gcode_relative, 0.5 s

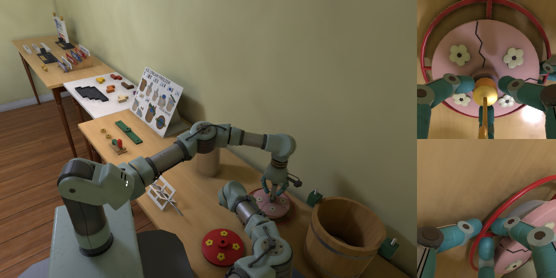R 551 202 21, 54 18 -82, 78 26 57, 13, tips 0 -14 147, 13 7 147, -13 7 146. L 640 231 82, 0 0 -100, -59 -80 0, 31, tips 0 23 146, 21 -12 146, -20 -11 146. Base. Camera 111 -417 869, 30 77 -56, 94 -35 2

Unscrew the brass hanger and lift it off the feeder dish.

T1 G91 G1 X0.0 Y0.0 Z0.0 A0.0 B0.0 C0.0 S13.5
T1 M100 (thumb) 0.0 0.1 -1.2
T2 G91 G1 X-0.3 Y0.3 Z-0.1 A-0.1 B0.0 C-57.2 S34.0
T2 M100 (thumb) 0.0 1.4 0.0
T2 M100 (index) 0.6 -0.8 1.0
T2 M100 (middle) -1.3 -0.4 0.0
